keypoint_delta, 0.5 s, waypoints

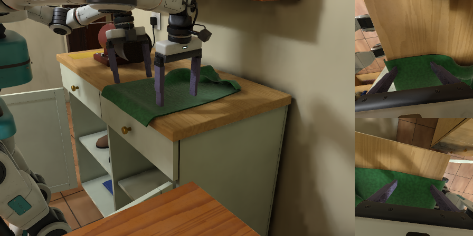R 2 330 887, -3 100 7, -77 2 -64, 115. L -153 335 1094, 14 97 -19, 82 -1 57, 115. Camera 1226, 0 41 91, 100 -1 0

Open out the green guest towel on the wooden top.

R501495521495493511567505465 L504498467494486444553484485
